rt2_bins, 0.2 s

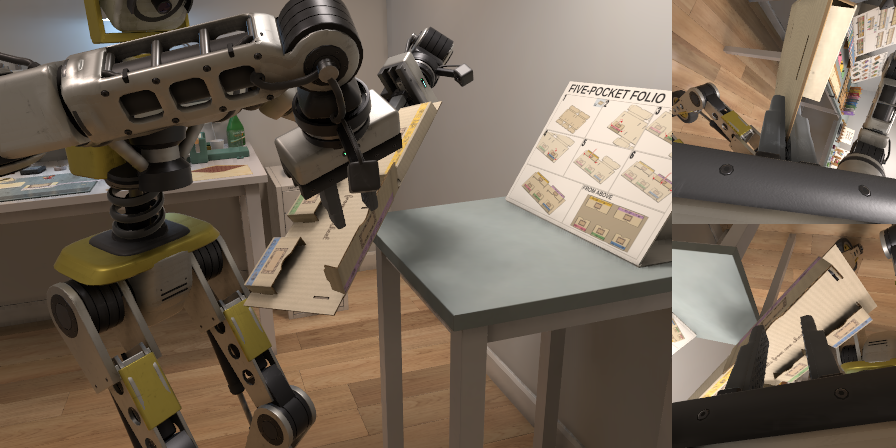R 490 -90 1014, -23 50 -83, -50 -79 -34, 31. L 373 182 1050, 5 -85 -53, -22 -53 82, 1. Camera 817 -555 1191, -57 75 -33, 81 59 -6

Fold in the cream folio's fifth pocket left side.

0 130 153 143 107 159 68 173 128 128 128 128 128 128 255
